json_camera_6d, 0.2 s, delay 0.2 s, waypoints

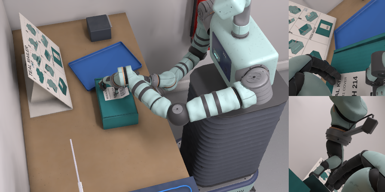R -82 -40 1869, -90 40 17, -38 -52 -76, 15, tips 13 23 104, 18 51 105, 4 51 106. L -154 -23 1869, -4 64 77, 82 46 -35, 50, tips 13 -8 105, 18 -71 105, 3 -70 105. Base. Camera 2307, 2 -64 -77
{"right": {"position": [-0.082, -0.040, 1.869], "rotation": [0.219, 0.751, -0.623, -0.377, -0.524, -0.764], "gripper": 0.015, "thumb": [0.013, 0.023, 0.104], "index": [0.018, 0.051, 0.105], "middle": [0.004, 0.051, 0.106]}, "left": {"position": [-0.154, -0.023, 1.869], "rotation": [0.576, -0.615, 0.539, 0.816, 0.462, -0.346], "gripper": 0.050, "thumb": [0.013, -0.008, 0.105], "index": [0.018, -0.071, 0.105], "middle": [0.003, -0.070, 0.105]}, "base": [0.000, 0.000, 0.000]}

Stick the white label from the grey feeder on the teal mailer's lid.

{"right": {"position": [-0.078, -0.040, 1.870], "rotation": [0.220, 0.754, -0.619, -0.384, -0.517, -0.765], "gripper": 0.017, "thumb": [0.013, 0.022, 0.105], "index": [0.017, 0.052, 0.106], "middle": [0.004, 0.051, 0.106]}, "left": {"position": [-0.154, -0.018, 1.873], "rotation": [0.577, -0.619, 0.533, 0.816, 0.457, -0.353], "gripper": 0.050, "thumb": [0.012, -0.008, 0.105], "index": [0.018, -0.071, 0.105], "middle": [0.003, -0.071, 0.105]}, "base": [0.001, 0.000, 0.000]}
